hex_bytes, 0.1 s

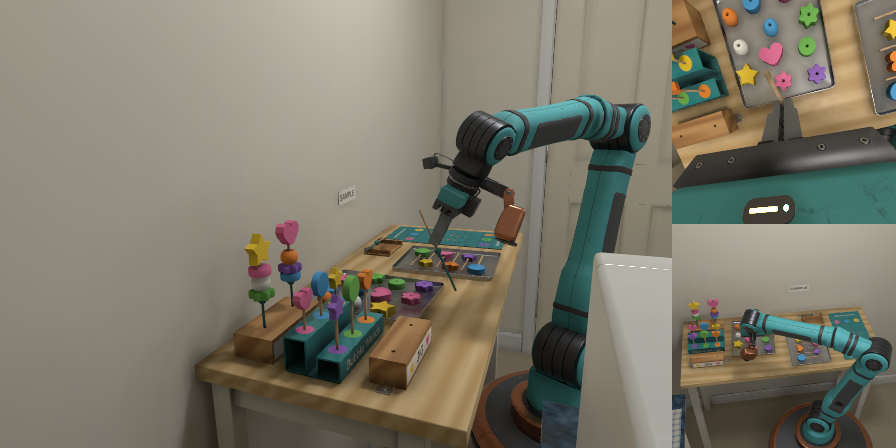R 197 260 930, -35 91 21, 50 0 87, 3. Camera 413, -1 23 97, 100 4 0

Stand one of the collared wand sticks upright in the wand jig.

7AF6D979387F8BB722FFF
